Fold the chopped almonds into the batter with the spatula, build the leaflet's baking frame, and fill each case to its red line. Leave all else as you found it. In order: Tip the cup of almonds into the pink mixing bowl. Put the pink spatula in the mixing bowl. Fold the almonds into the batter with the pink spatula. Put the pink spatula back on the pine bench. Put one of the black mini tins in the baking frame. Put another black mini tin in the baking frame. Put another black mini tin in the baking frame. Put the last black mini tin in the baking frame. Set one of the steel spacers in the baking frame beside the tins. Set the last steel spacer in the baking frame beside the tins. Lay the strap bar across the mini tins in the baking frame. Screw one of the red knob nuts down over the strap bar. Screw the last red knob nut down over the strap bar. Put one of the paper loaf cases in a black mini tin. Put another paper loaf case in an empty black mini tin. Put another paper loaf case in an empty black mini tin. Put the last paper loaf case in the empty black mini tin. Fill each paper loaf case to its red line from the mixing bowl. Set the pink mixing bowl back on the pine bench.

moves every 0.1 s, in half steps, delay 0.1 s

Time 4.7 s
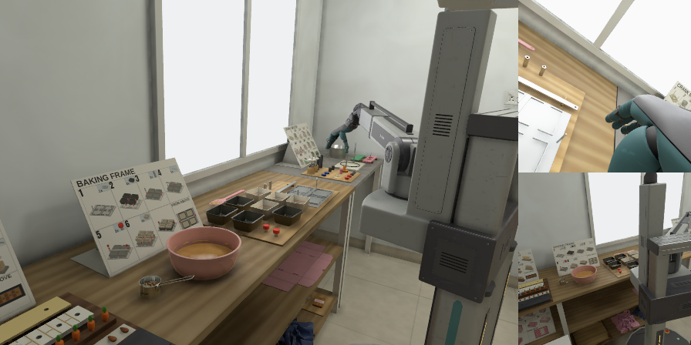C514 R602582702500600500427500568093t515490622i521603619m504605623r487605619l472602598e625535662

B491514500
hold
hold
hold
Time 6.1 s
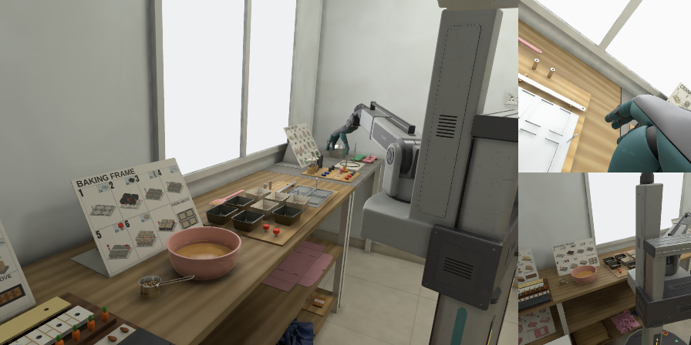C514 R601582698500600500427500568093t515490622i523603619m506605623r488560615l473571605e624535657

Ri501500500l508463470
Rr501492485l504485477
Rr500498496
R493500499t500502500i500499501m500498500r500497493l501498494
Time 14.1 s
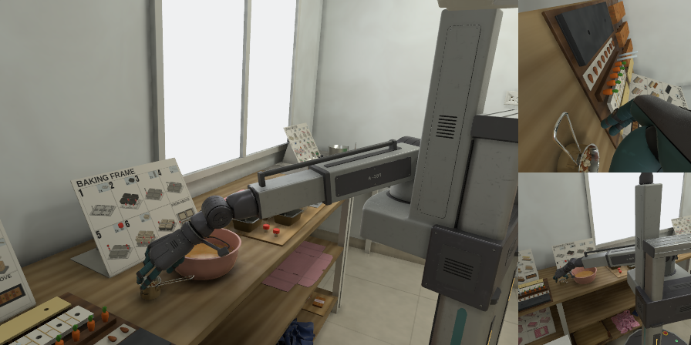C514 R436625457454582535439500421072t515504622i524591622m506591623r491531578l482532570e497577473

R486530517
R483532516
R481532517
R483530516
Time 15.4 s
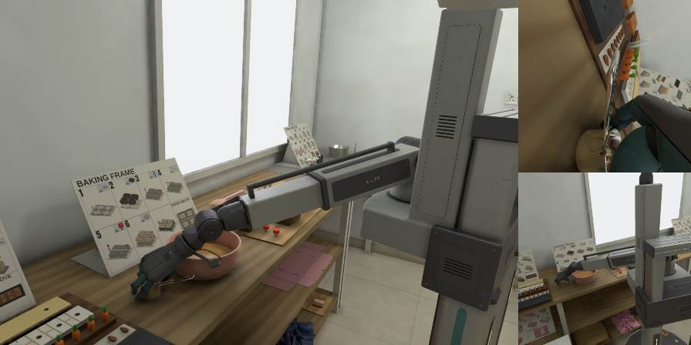C514 R431636462454582535439500421062t515509622i524586623m506586623r491531578l482532570e491587477

Ri500492500m501495500
Rt500504500i500494500m501495500
Rt500496500i500504500
Rt501503499i499501500m500494499r500499497l501500498
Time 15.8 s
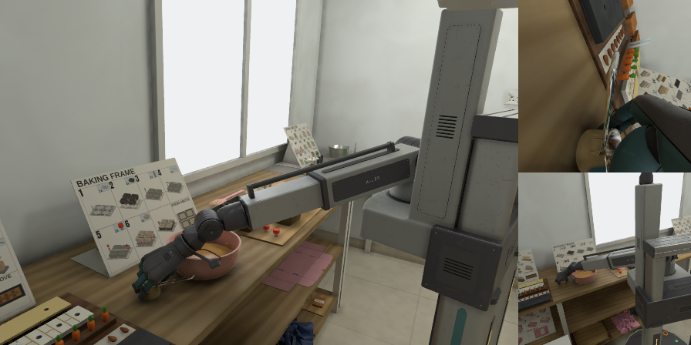C514 R431636462454582535439500421049t515515623i524579623m507578623r491531578l482532570e491587477

Rt502512498i499498500m499493498r500499496l502499496
Rt501514498i499495500m499492498
R499490503t501516497i500491499m499488497r500499496l502500496
R501476502499502498500m500487497r500499496l502500496
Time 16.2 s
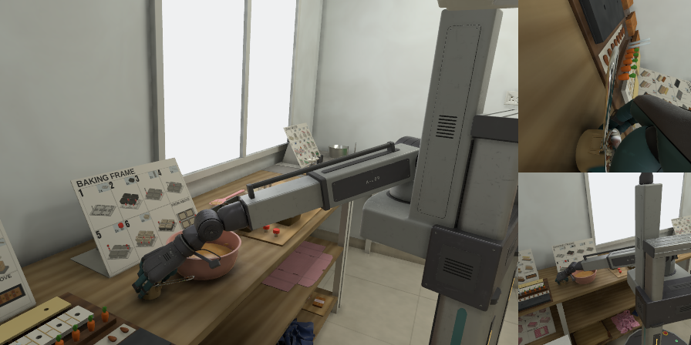C514 R431636462454582535439500421047t516516622i523579623m506577623r491531575l483531566e491586477

R501452502t500515497r500499496
R501426502t500516496r500499496l501499496
R502408505r500499496l500499496
R504400509499502498500
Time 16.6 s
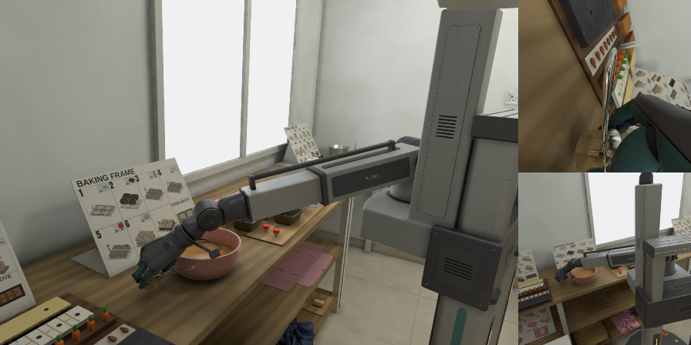C514 R431627462455582535438500421046t516515622i524577623m506575623r491529572l484531562e491579477

R518414520493506494500t499517497r500499496l500500498
R542440538485512487500r500500496l500501498
R560468554481518482500t501519496i499491499m500487497r500500496
R565486561478520481500
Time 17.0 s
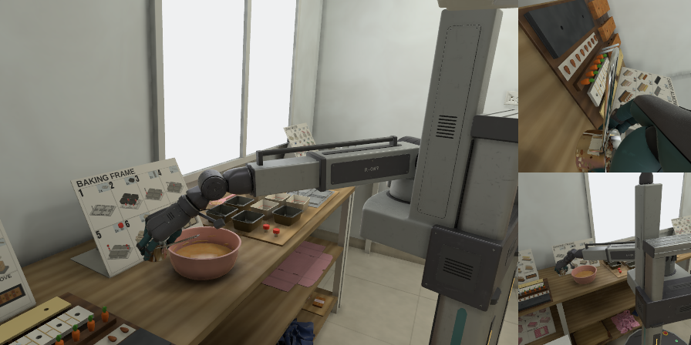C514 R437609467463587531434499425046t515516622i524577623m506575623r491529567l483531558e497561484

R568496561477520480500m500486497r500500496
R568498561477520480500
R568498561477520480500
R565500561479520479500
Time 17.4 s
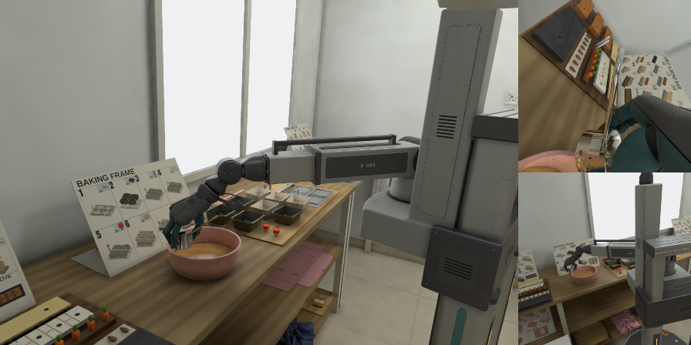C514 R451608478478595522425497434046t516515622i524577623m507575623r492529565l483531557e505559494

R559500557480518480500
R550500547484514485500
R535500534489510490500
R521500521494506492500
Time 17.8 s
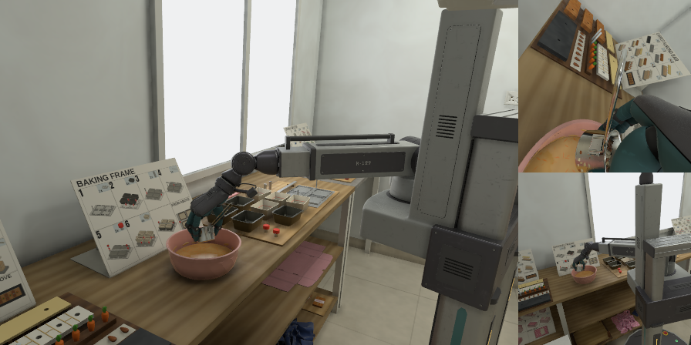C514 R464608488492599510417499445046t516515622i524577623m507575623r492529565l483531556e514557506

R509500511498504495500
R502498505
hold
hold
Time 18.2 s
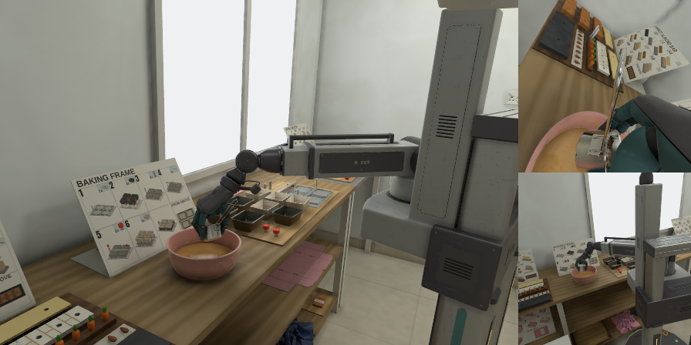C514 R467608491496600507415501448046t516515622i524577623m507575623r492529565l483531556e515557508

hold
hold
hold
hold
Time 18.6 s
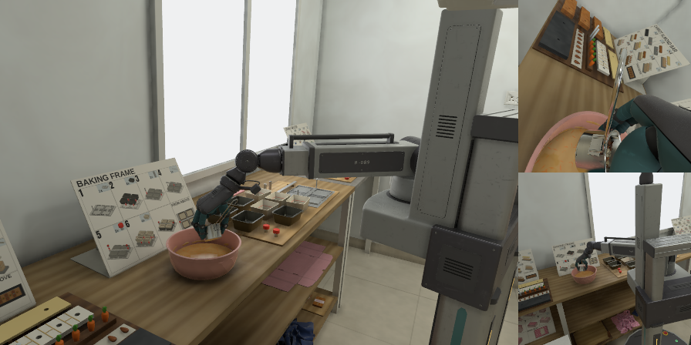C514 R467608491496600507415501448046t516515622i524577623m507575623r492529565l483531556e515557508

hold
hold
R500498504494500496500
R499498507488500492500
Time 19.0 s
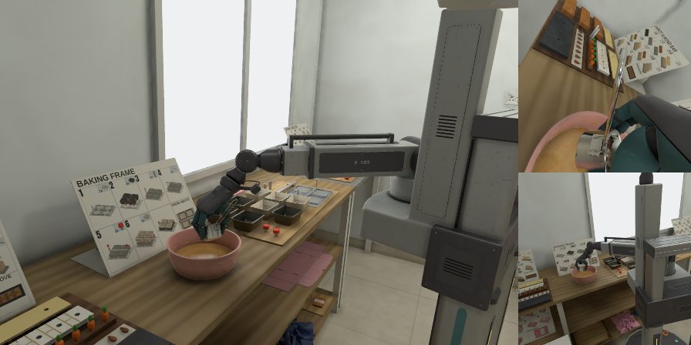C514 R467608491496600507415501448046t516515622i524577623m507575623r492529565l483531556e515557508

R498496510479500488500
R497494508473500484500
R496492511468500482500
R496492511468500482500
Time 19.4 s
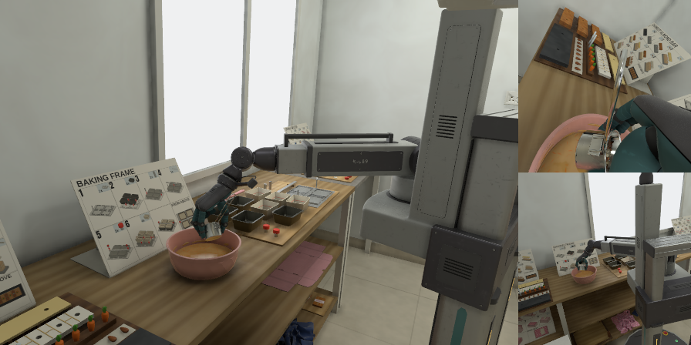C514 R467607491505600494415501447046t516515622i524577623m507575623r492529565l483531556e511557514

R496492511468500482500
R496494511467500480500
R494494511467500480500
R494494511467500480500
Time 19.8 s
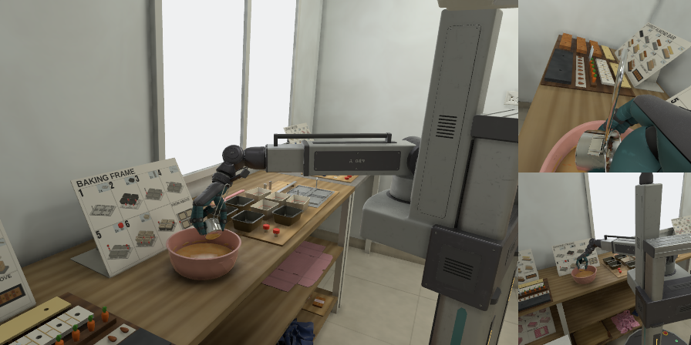C514 R467606492518594470415500447046t516515622i524577623m507575623r492529565l483531556e504559524

R494494511469500479500
R495494513469500479500
R495492513467500480500
R495494513467500480500
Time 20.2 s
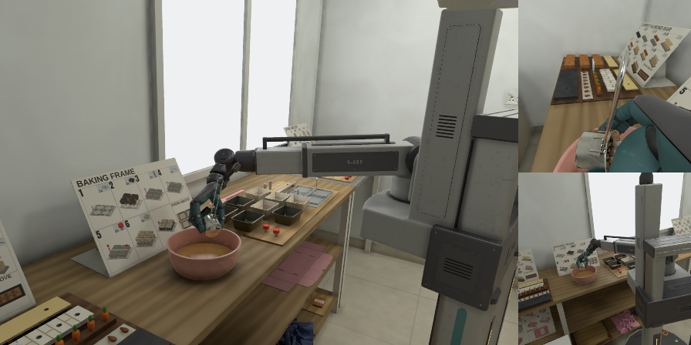C514 R466604493533578447415500447046t516515622i524577623m507575623r492529565l483531556e496566536

R492496512469500481500
R492498512469500481500
R494500511469500479500
R495498513467500480500
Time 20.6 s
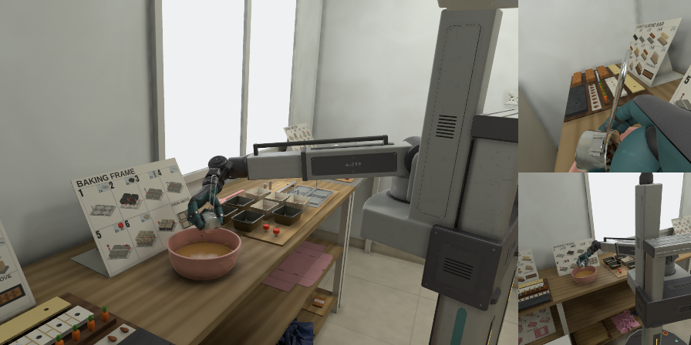C514 R465602495543558431415500447046t516515622i524577623m507575623r492529565l483531556e490574543

R493500514468500482500
R492500512469500481500
R494502511471500480500
R494500511472500482500
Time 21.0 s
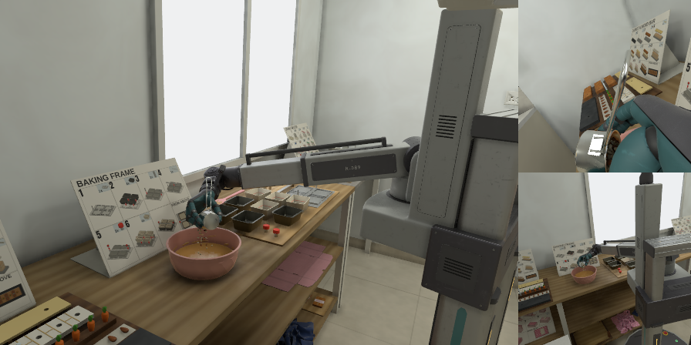C514 R464602496549534420415500447046t516515622i524577623m507575623r492529565l483531556e486584549

R496502511473500484500
R496502511473500484500
R496504511473500484500
R495504509473498484500
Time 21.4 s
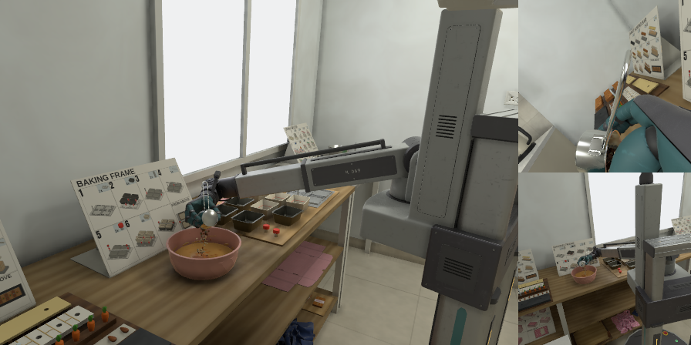C514 R463601498552511415415500447046t516515622i524577623m507575623r492529565l483531556e484594551

R495504509475500485500
R497500508481500487500
R500500504488500492500
R499500503
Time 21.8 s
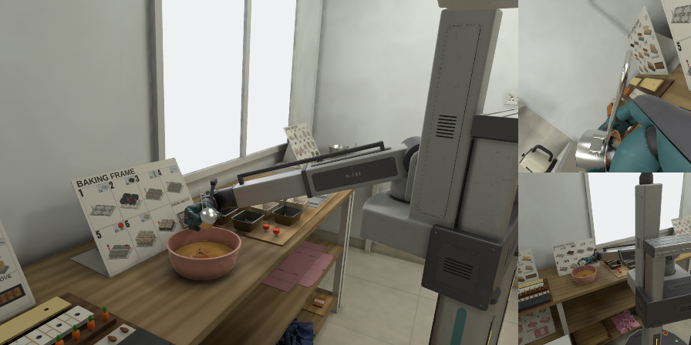C514 R462601499553493415415500447046t516515622i524577623m507575623r492529565l483531556e483601552

R499500503497500499500
hold
R501498502497500499500
hold
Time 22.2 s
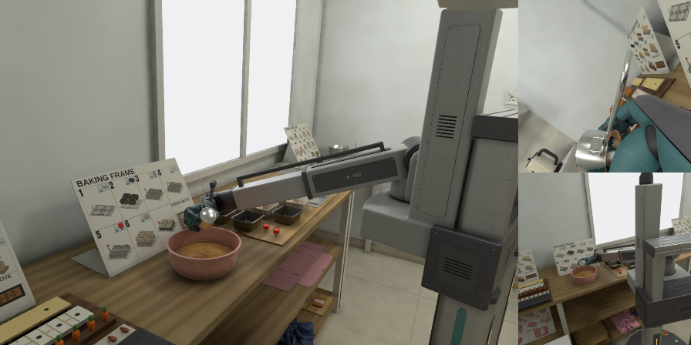C514 R462601500553490416415500447046t516515622i524577623m507575623r492529565l483531556e482602552

R501500502
hold
hold
hold
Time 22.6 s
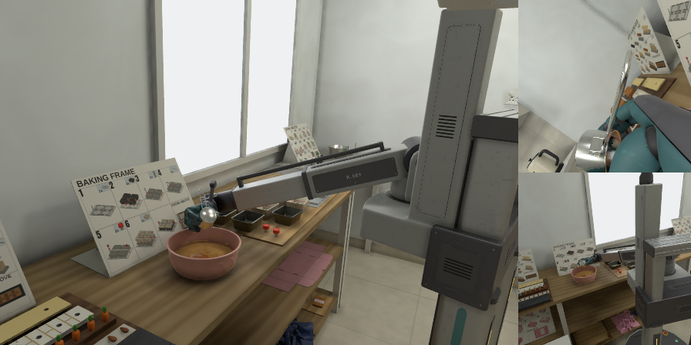C514 R462601500553489416415499447046t516515622i524577623m507575623r492529565l483531556e483603552

R501498502505500502500
R502498499512500508500
R504494498521500512500
R506494495528500518500
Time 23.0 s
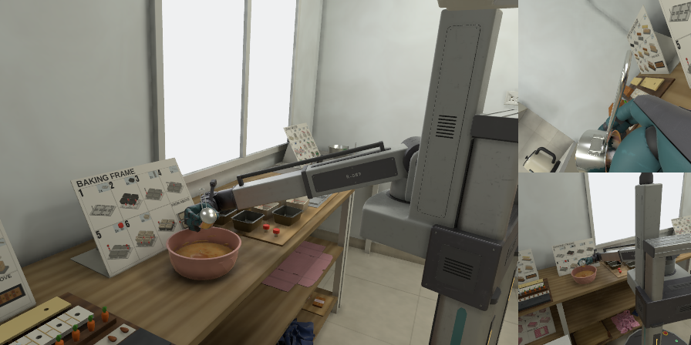C514 R462601499553494415415500447046t516515622i524577623m507575623r492529565l483531556e483601552

R507494492531500521500
R507494490531500521500
R505494491533500520500
R506494493533500520500
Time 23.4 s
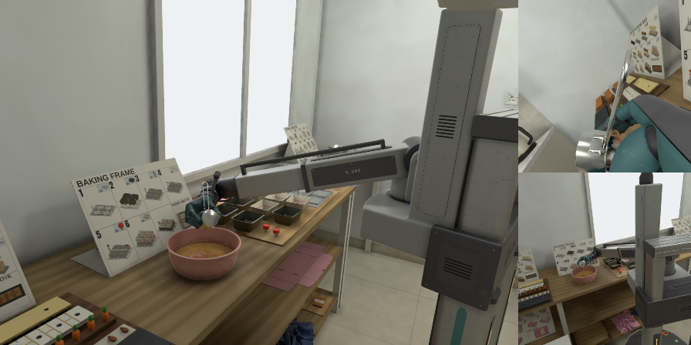C514 R463601497552519417415500447046t516515622i524577623m507575623r492529565l483531556e484589550

R507496492533500520500
R507498492533500520500
R507498492531500521500
R507500490531500521500
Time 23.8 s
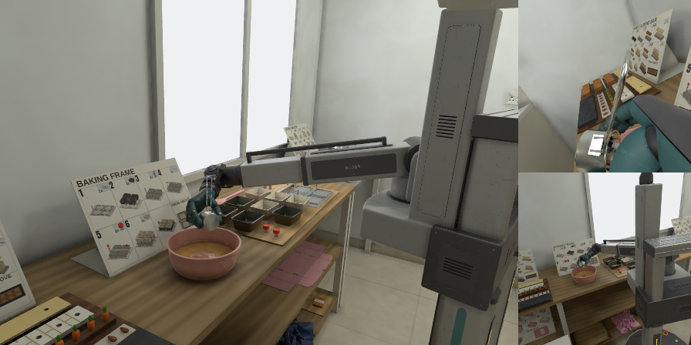C514 R465602495546550427415500447046t516515622i524577623m507575623r492529565l483531556e489575544

R501500488532500523500
R496498486532498523500
R486496480530496523500
R479496474529496524500
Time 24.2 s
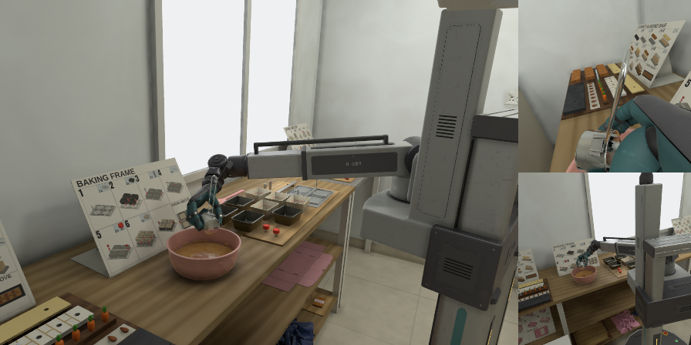C514 R464603493538570440416499446046t516515622i524577623m507575623r492529565l483531556e492568538

R473496470529494524500
R471496469529494524500
R469494470529494524500
R471496469529494524500
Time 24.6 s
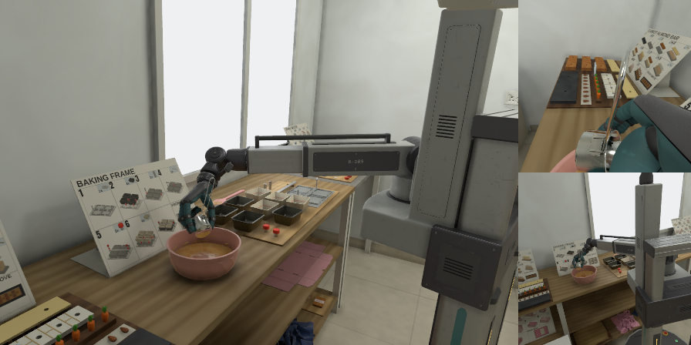C514 R458603487526587458418497442046t516515622i524577623m507575623r492529565l483531556e491561527

R470496468529494526500
R470496468528494527500
R471498469527494525500
R471498469529494524500
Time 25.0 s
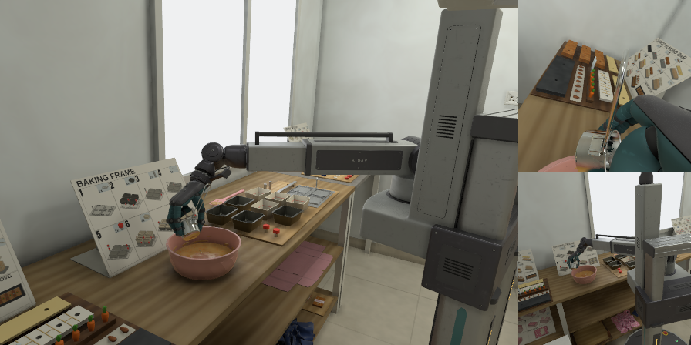C514 R450603480508598482422494437046t516515622i524577623m507575623r492529565l483531556e491555510

R471498469529492526500
R471498469528492527500
R471498469527494525500
R471500469529494524500
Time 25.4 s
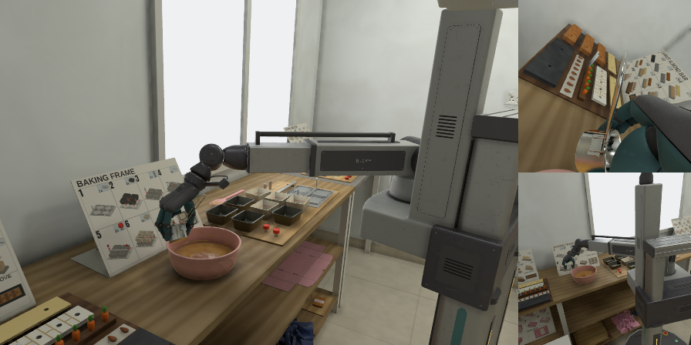C514 R443603474490599503427495432046t516515622i524577623m507575623r492529565l483531556e491554497

R471500469529494524500
R471502469529494526500
R471504469528494527500
R471512469527492525500
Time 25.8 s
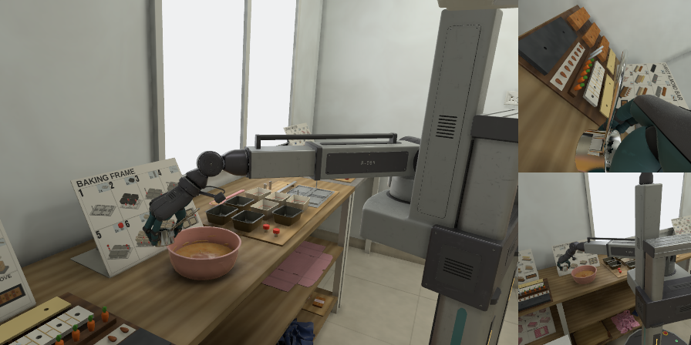C514 R436603467471593523431497428046t516515622i524577623m507575623r492529565l483531556e491556484

R474542472525494521500
R478570477522496519500
R488590488512496512500
R497596497504498505500
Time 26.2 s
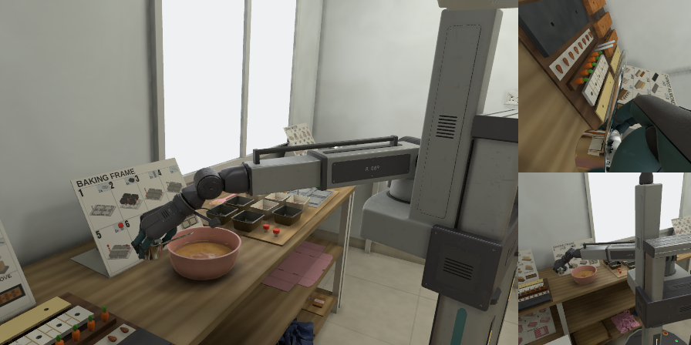C514 R430613462457582537434500425046t516515622i524577623m507575623r492529565l483531556e491570475

R502588504
R502572504
R502548504
R499528503
